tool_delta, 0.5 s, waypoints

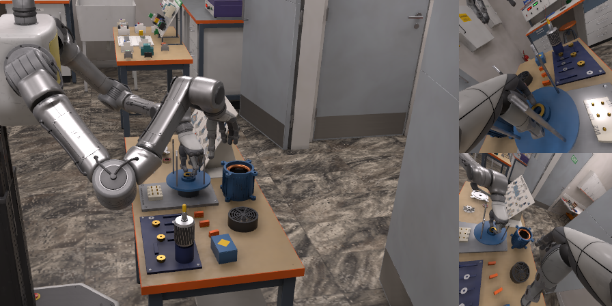R -10 656 1425, 0 100 0, 43 0 90, 104, tips 9 -10 133, 25 112 135, 7 113 135, -11 113 131. L -115 875 1663, -2 99 -10, -60 7 80, 13, tips 16 -31 122, 18 -71 124, 7 -48 69, -11 -46 62. Base. Camera 963, 2 43 90, 100 -4 0

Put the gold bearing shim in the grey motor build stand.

R500500500t500500500i500500500r500500500 L498499502504502500487t500495499i501505499m500500501r500500500 B500500500
